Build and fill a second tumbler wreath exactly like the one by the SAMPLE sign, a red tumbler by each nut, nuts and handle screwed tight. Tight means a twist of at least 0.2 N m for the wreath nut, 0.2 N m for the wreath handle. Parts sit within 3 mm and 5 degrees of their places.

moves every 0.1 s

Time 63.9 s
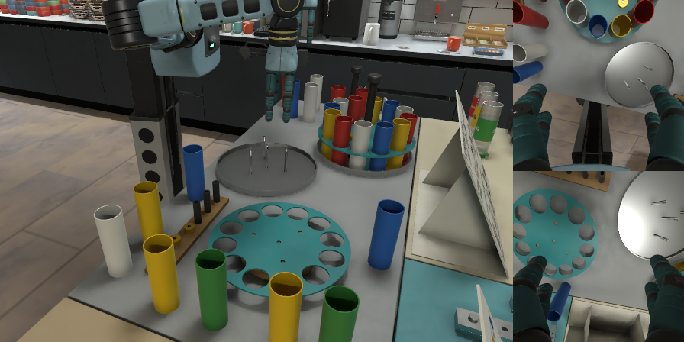C530 R514575453500600500513500599112t519434631i519566631m481566631r481434631e439532447 L536556554500600500487500401112t519566631i519434631m481434631r481566631e521515628

R498499501 L499499501
R498496501 L499497501
R498489501e501491500 L499490502e500491499
R499481501e501483500 L499482502e500482499
R499477502e501476500 L499476502e501476500
R499479502e501478500 L499478502e501478499
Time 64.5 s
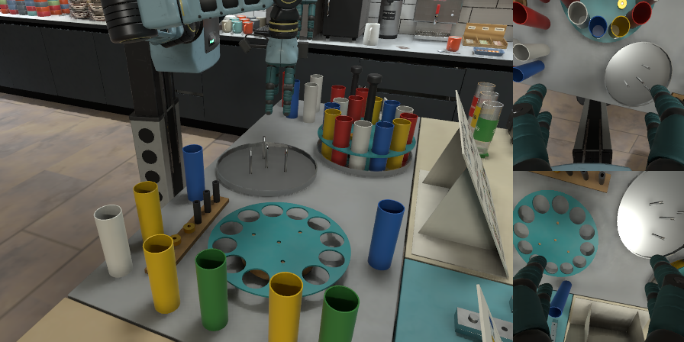C530 R514571453500600500513500599112t519434631i519566631m481566631r481434631e439527447 L536552554500600500487500401112t519566631i519434631m481434631r481566631e521510628

R498486502 L499486501
hold
hold
hold
hold
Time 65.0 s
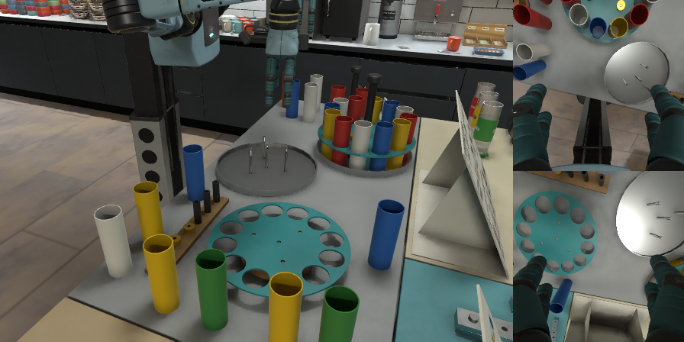C530 R514567453500600500513500599112t519434631i519566631m481566631r481434631e439523447 L536548553500600500487500401112t519566631i519434631m481434631r481566631e521507628

hold
R499509509500495500500t500511500i500490500m500490500r500510500 L498502514500501500500t500489500i500511500m500511500r500489500
R501521517500489499500t500512500i500488500m500488500r500512500 L498505528499503500500t500488500i500512500m500512500r500488500
R502537528500481499500t500511500i500489500m500489500r500511500 L497510547499504500500t500489500i500511500m500511500r500489500
R503548537500476499500t500510499i500490499m500490499r500510499 L497513561500505500500t500489500i500511500m500511500r500489500
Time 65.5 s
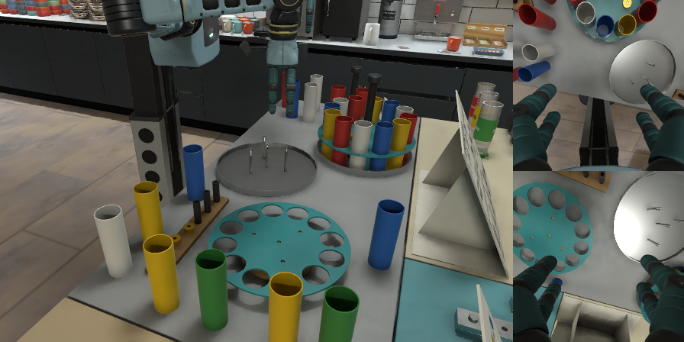C530 R515575459500600500499500600091t519447631i519554632m481554632r481446632e439525446 L535550562500600499484499401091t519553631i519446631m481446631r481554631e522508635

R503555542500473500500t500511500i500489500m500489500r500511500 L496515569500505500500t500489500i500511500m500511500r500489500
R503556542500472500500t500511500i500489500m500489500r500511500 L496516572501504500500t500489500i500511500m500511500r500489500
R503552538500474500500t500512500i500489500m500489500r500511500 L496517571501503500500t500489500i500510500m500510500r500489500e483516565
R503545534500477499500t500511500i500489500m500489500r500511500 L495517571t500489500i500511500m500511500r500489500e477517563
R502536528500481499500t500512500i500489500m500489500r500511500 L495516571t500489500i500511500m500511500r500489500e471518562
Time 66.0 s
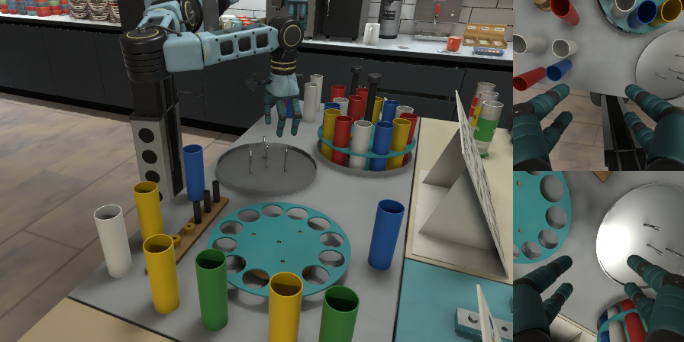C530 R516597474500600500463500593057t519465631i519538631m481538631r481462631e445546445 L534557591501600499479499402058t519536631i519462632m481462632r481538632e516514663

R501526522500486499500t500512500i500489500m500489500r500511500 L495516572501499501500t500488500i500511500m500511500r500489500
R500515514500491500500t500510500i500488500m500488500r500512500 L496516573501497501500t500495500i500512500m500512500r500488500
Ri500490500m500490500r500510500 L496516571501496501500t500495499i500505499m500505499r500495499
Ri500494500m500494500r500506500 L496515565501496501500i500505499m500505499r500495499
Rt500503499i500496499m500496499r500504499 L496513557502496501500t500494499i500506499m500506499r500494499
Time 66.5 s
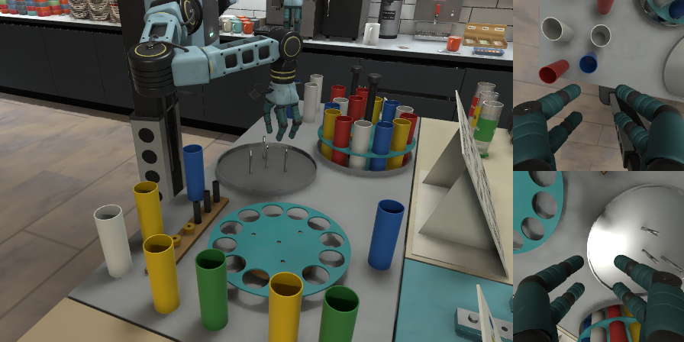C530 R517602479500600500453500588032t519476631i519525632m481525632r481475632e447554447 L532564620501600498483499401036t519526631i519473631m481473631r481527631e499525685

Rt500501500 L496510545502496501500t500500501i500501500m500501500r500499500
L497508534t500495499i500508498m500508498r500492498
L498505520501498500500t500501500i500499500m500499500r500501500
L499502510t500501500
Li500497501m500497501r500503501
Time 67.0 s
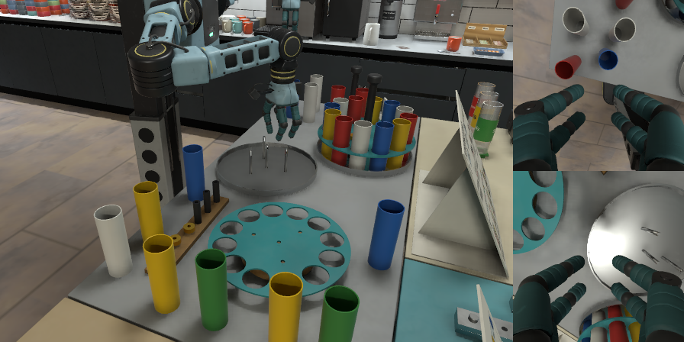C530 R517602479500600500453500589030t519477631i519523631m481523631r481477631e448554447 L531567630500600500487500401032t519524631i519476631m481476631r481524630e489530692

hold
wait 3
R497499500 L498499501
hold
hold
hold
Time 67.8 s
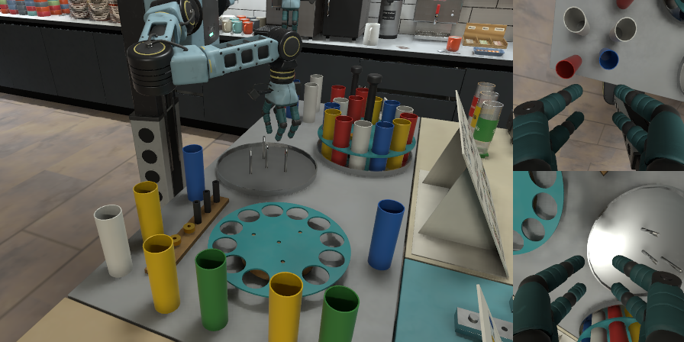C530 R516602479500600500453500588030t519477631i519523631m481523631r481477631e447553446 L531566631500600500487500401034t519525631i519475631m481475631r481525631e489530692

hold
B500500499
B497499490
B492499473
B486498454
B482498441
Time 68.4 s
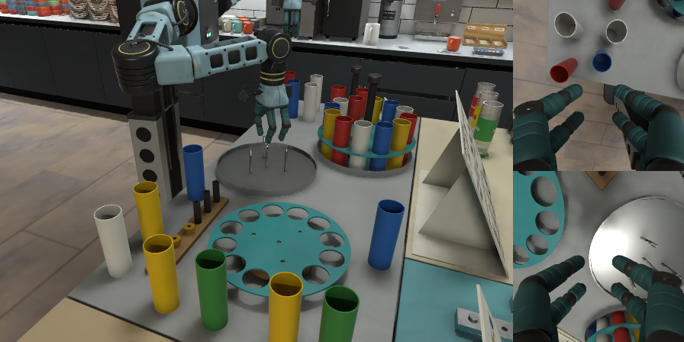C530 R510602475499600500458500591030t519477631i519523631m481523631r481477631e435553446 L532567626500600500482500402034t519525631i519475631m481475631r481525631e494530689

B480498437
B482498441
R500500501 B486498452
B491499469
hold
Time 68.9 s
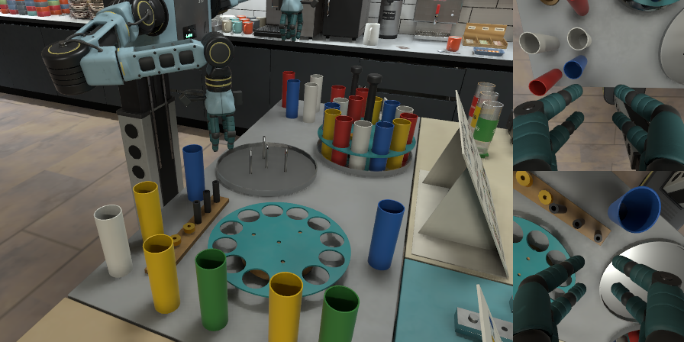C530 R478602462500600500477500597030t519477631i519523631m481523631r481477631e404553448 L530566606500600500463500407034t519525631i519475631m481475631r481525631e506530676

hold
hold
hold
hold
R499512500
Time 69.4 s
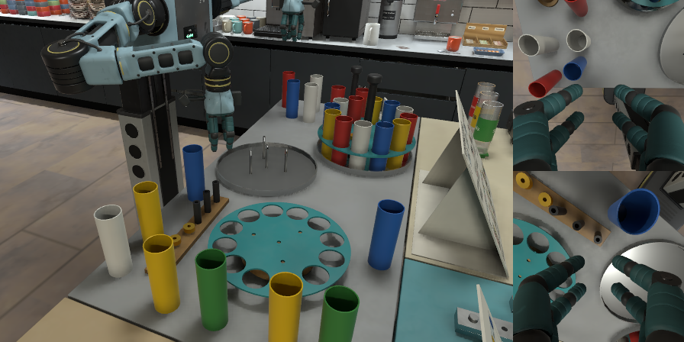C530 R479602462500600500477500597030t519477631i519523631m481523631r481477631e404553449 L531566606500600500462500407034t519525631i519475631m481475631r481525631e506530676

R500525500
R501538501
R500544501
R499547501
R498547501
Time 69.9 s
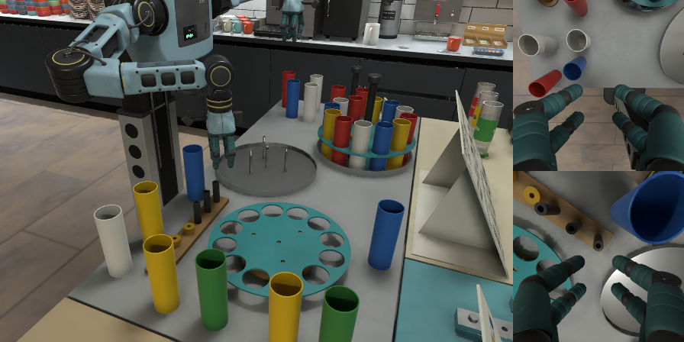C530 R479617462499600501477499597030t519477631i519523631m481523631r481477631e404559450 L531566606500600500462500407034t519525631i519475631m481475631r481525631e506530676

R499542501
R499537501
R499528501
R499520501
hold
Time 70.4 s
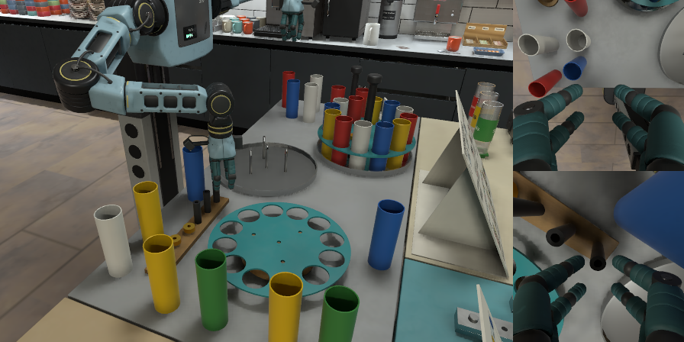C530 R479631462499600500477499597030t519477631i519523631m481523631r481477631e404565452 L531566606500600500462500407034t519525631i519475631m481475631r481525631e506530676

R499504500
R499501500
hold
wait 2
Rt500505500i500496501m500496501r500504501
hold
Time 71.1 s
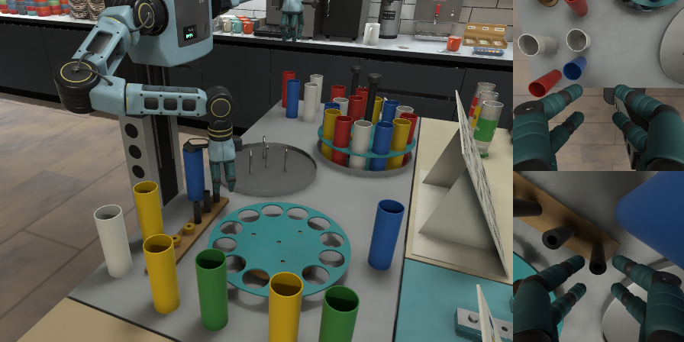C530 R479633462500600500477500597028t519478631i519522631m481522631r481478631e404565453 L531566606500600500462500407034t519525631i519475631m481475631r481525631e506530676

Rt500506500i500496500m500496500r500504500
Rt500505500i500494500m500494500r500506500
Rt500503499i500495499m500495499r500505499
Rt500509496i500485494m500485494r500515494
Rt500503499i500497499m500497499r500503499
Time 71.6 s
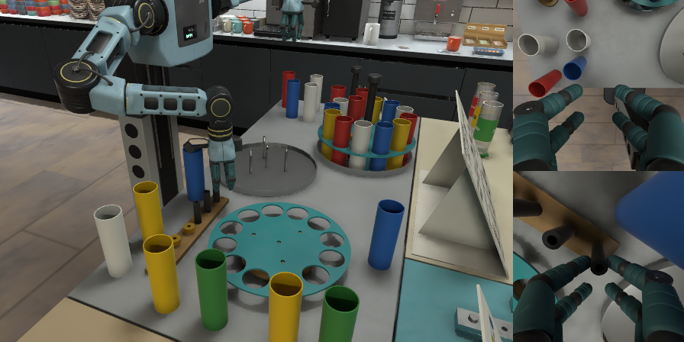C530 R479633462500600500477500597014t519486630i519515631m481513630r481487630e404565453 L531566606500600500462500407034t519525631i519475631m481475631r481525631e506530676

Rt500505499i500493498m500494498r500505498
Rt500509497i500487495m500493497r500507497
Rt500510496i500484494m500490496r500510496
R499492500i500486494m500493497r500507497
R499478500t500507497i500488495m500497499r500503499
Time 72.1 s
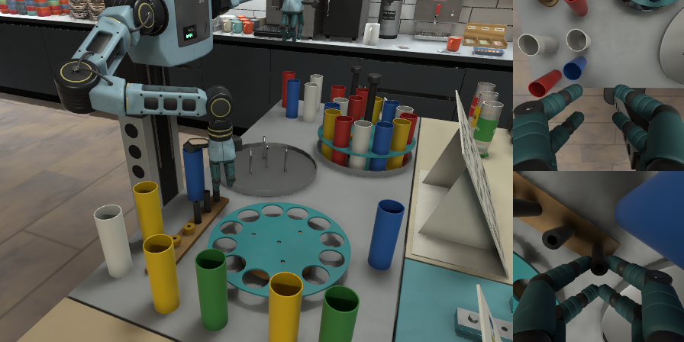C530 R479633462500600500477500597012t519487630i519515630m481506627r481494627e404565452 L531566606500600500462500407034t519525631i519475631m481475631r481525631e506530676

R499462500t500506498i500490496m500499500r500501500
R499449501i500491497m500500501r500500501
R499442501t500505499i500492498m500501501r500500501
R499438501r500499501
R504439510500499500500t500504499i500493498m500502500r500498500
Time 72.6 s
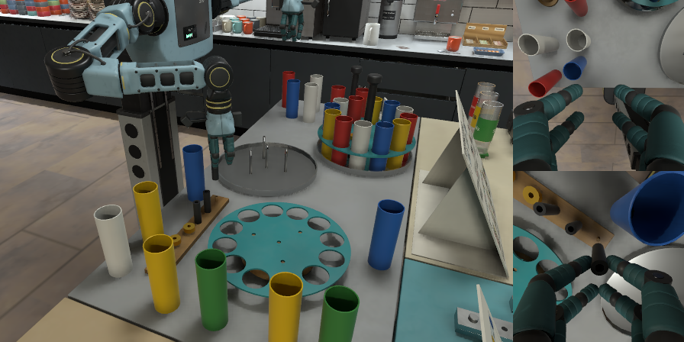C530 R479613462500600500477500597013t519487631i519515631m481508629r481492629e403556449 L531566606500600500462500407034t519525631i519475631m481475631r481525631e506530676

R513443527500496500500t500503499i500495498m500503501r500497501
R522452545501494500500t500502499i500496498m500504501r500496501e545521499
R529464557501492501500t500501500i500497499m500504502e559517499
R532477564500492501500i500497499r500497501e566507500
R534488568500492500500e569500504
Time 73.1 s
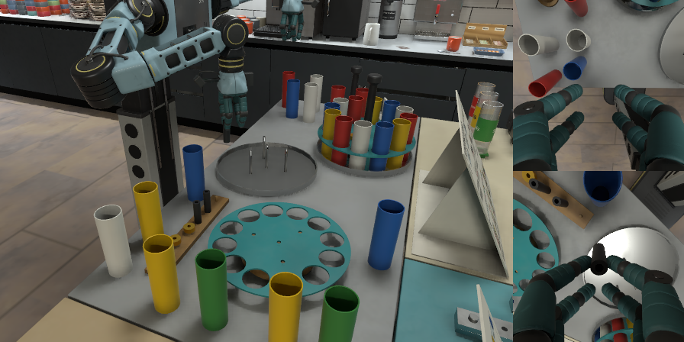C530 R486595477500600500471500596014t519486631i519516631m481512630r481489630e420561449 L531566606500600500462500407034t519525631i519475631m481475631r481525631e506530676

R535495571500492500500m500501500e571494508
R535499572501493500500m500501500e572486513
R535503572501494500500i500498499r500499500e570480517
R534507570501495499500m500501500r500498500e567480524
R531512565501496499500m500501500e559489529
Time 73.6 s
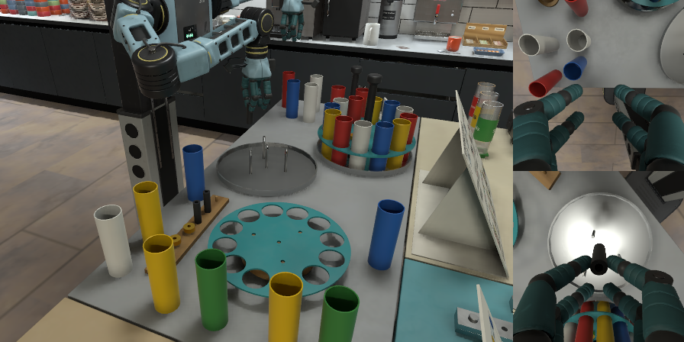C530 R501595508499600500461500592014t519486631i519516631m481513630r481487630e449556456 L531566606500600500462500407034t519525631i519475631m481475631r481525631e506530676

R527518557r500499500
R522521546501498499500t500503499i500496499m500499499r500502500
R516519535i500495499m500497499r500503500
R510514523i500494498r500503499
R505508513t500504499i500494499
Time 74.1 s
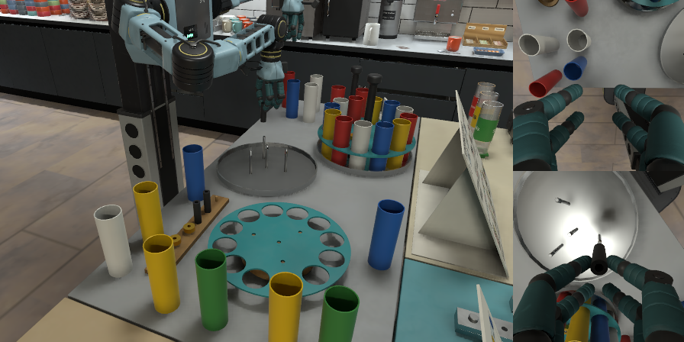C530 R510602527499600500459500591014t519486631i519516631m481512630r481488630e464557467 L531566606500600500462500407034t519525631i519475631m481475631r481525631e506530676

Rt500503499i500496499r500501500
Ri500497499m500501500r500499500
Rt500502499i500497499m500502501r500498501
hold
Rt500501500i500498500m500502501r500498501
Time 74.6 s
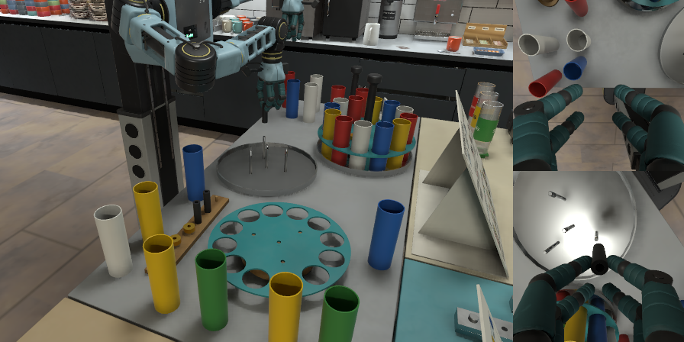C530 R511603529500600500459500591014t519486631i519516631m481512630r481488630e465558468 L531566606500600500462500407034t519525631i519475631m481475631r481525631e506530676

hold
R499499499
R499499498m500501500
Rr500499500
hold
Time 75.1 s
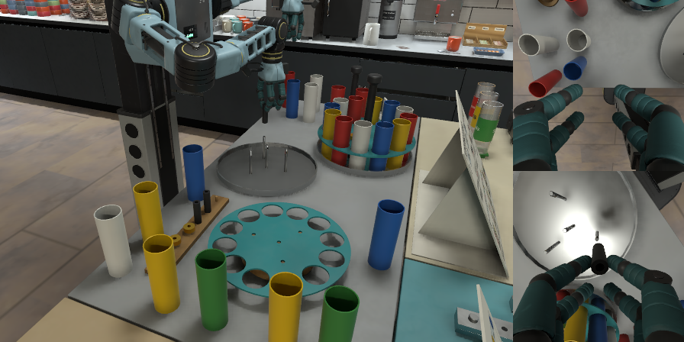C530 R511603528500600500459500591015t519486631i519517632m481514631r481486631e465558468 L531566606500600500462500407034t519525631i519475631m481475631r481525631e506530676

hold
R498507498
R497514497
R497520496
R498521497
R498520499
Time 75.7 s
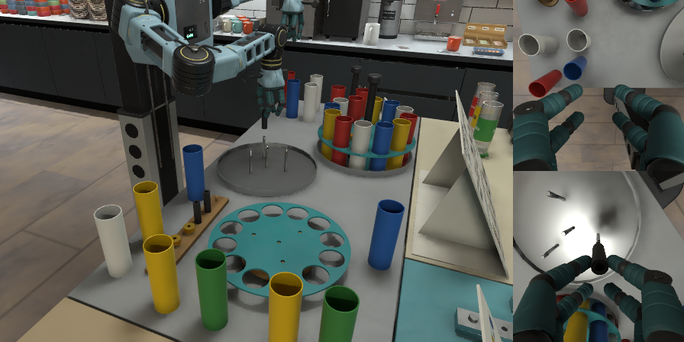C530 R511608527500600500459500591015t519486631i519517632m481514631r481486631e464560467 L531566606500600500462500407034t519525631i519475631m481475631r481525631e506530676

R498518500
R498512500
hold
hold
hold
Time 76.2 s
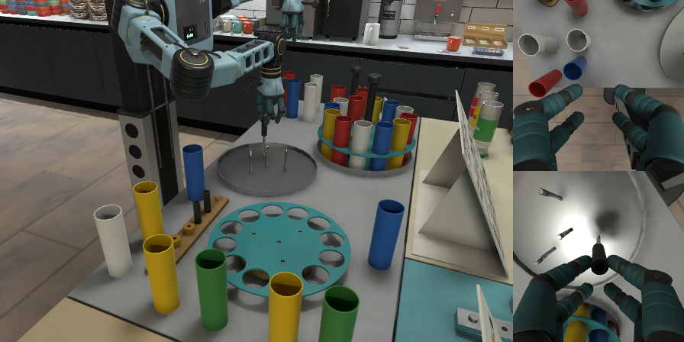C530 R511613527500600500459500591015t519486631i519517632m481514631r481486631e463562468 L531566606500600500462500407034t519525631i519475631m481475631r481525631e506530676

hold
R499500500
R499501501499500500500
R499504501
R499509500
R499517499
R499525499
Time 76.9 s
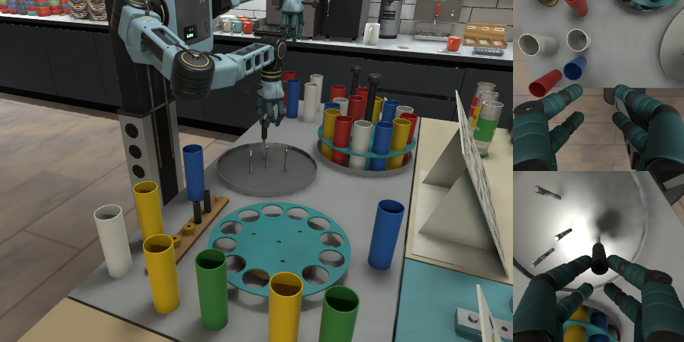C530 R511617528500600499459500591015t519486631i519517632m481514631r481486631e463563468 L531566606500600500462500407034t519525631i519475631m481475631r481525631e506530676

R498530499
R498532500
R498532500
R499531500
R499526499
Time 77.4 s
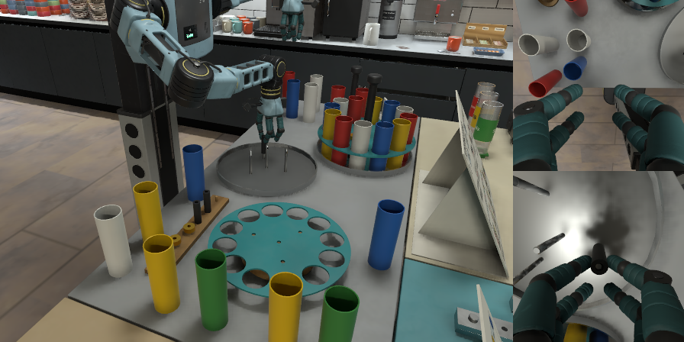C530 R511630527499600499459500591014t519486632i519516632m481514631r481486631e461568470 L531566606500600500462500407034t519525631i519475631m481475631r481525631e506530676

R499520500i500498499
R499511500
R499505500
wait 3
Rt500501500i500499500
Rt500501500i500500501
Rt500498500i500502500m500502500r500498500
Rt500495500i500504500m500505500r500495500
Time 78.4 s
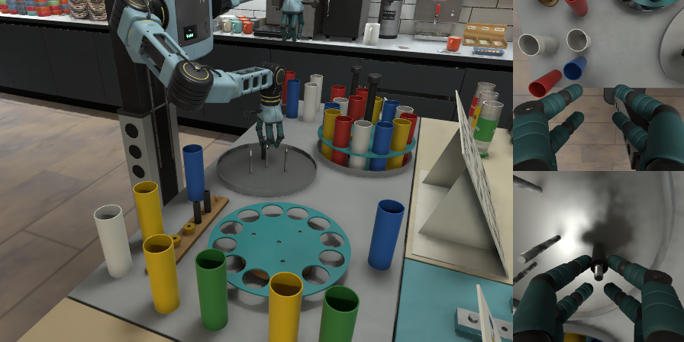C530 R511634527500600499459500591015t519486632i519517632m481514631r481486631e461570471 L531566606500600500462500407034t519525631i519475631m481475631r481525631e506530676

Rt500490499i500508499m500508500r500492500
Rt500492499i500505499
Rt500496499
Rt500499500
R499493500m500501500
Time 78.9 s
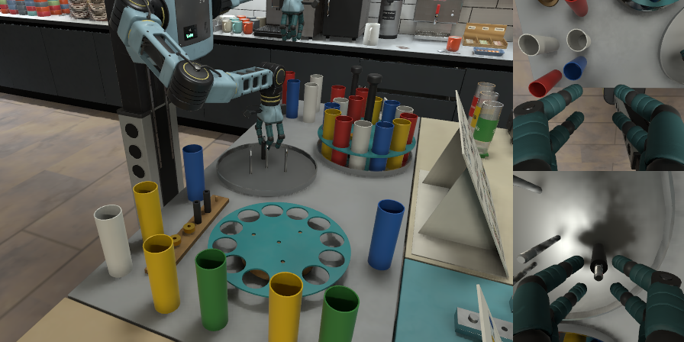C530 R511634527500600499459500591030t519476631i519523631m481522631r481478631e461570471 L531566606500600500462500407034t519525631i519475631m481475631r481525631e506530676

R499481500
R499467499
R499455499t500501500
R494450491500503500500
R487448475500508500500
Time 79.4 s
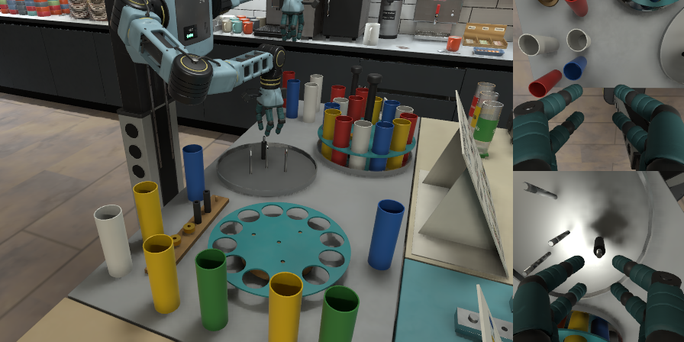C530 R510619526500600499460501592030t519477631i519523631m481522631r481478631e462565468 L531566606500600500462500407034t519525631i519475631m481475631r481525631e506530676

R479451459500513500500
R474454448500517500500
R471465442500520501500
R469479437500524501500e446479467
R467491434500526501500
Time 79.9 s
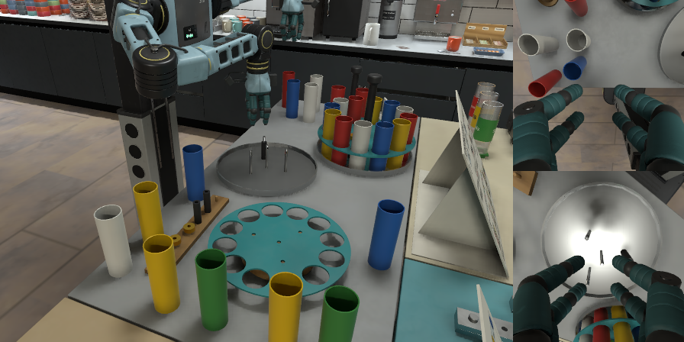C530 R500604504501600500486500599030t519477631i519523631m481522631r481478631e446557454 L531566606500600500462500407034t519525631i519475631m481475631r481525631e506530676

R466498432500528501500
R465500431500529501500
R465501431500530501500
R465500431499531501500
R465500432499531501500
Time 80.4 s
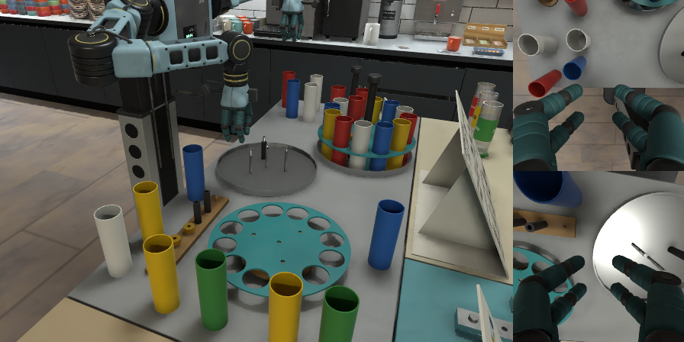C530 R488604479500600501523499597030t519477631i519523631m481522631r481478631e419548446 L531566606500600500462500407034t519525631i519475631m481475631r481525631e506530676

R465500432499532501500
R465501432499532500500
R467507434499532500500
R469519438499530500500
R473529446500526500500
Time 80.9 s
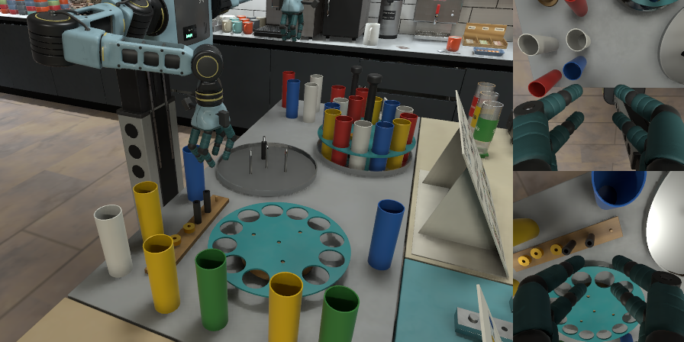C530 R474608448500600500567500574030t519477631i519523631m481522631r481478631e400539448 L531566606500600500462500407034t519525631i519475631m481475631r481525631e506530676

R476535454499522500500
R481533463499517500500
R485527473499513500500
R490518483499509500500
R494509491
